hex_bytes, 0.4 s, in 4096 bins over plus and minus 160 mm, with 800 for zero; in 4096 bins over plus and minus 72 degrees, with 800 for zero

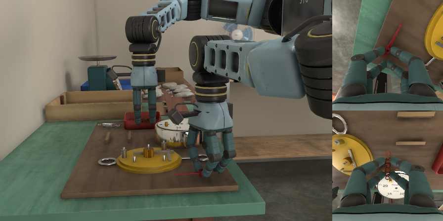R -58 205 885, -1 100 -1, -7 1 100, 9, tips 19 -12 130, 19 13 130, -19 12 130, -19 -13 130. L 81 254 658, 0 100 0, -49 0 87, 8, tips 18 12 131, 19 -12 130, -19 -7 131, -19 4 131. Base. Camera 290, 0 21 98, 100 2 0

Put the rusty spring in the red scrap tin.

829CCA800800800800FFF8008008008008008008008008008008008007FE8037FF800800800FFF800800800800800800800800800800800800800800800
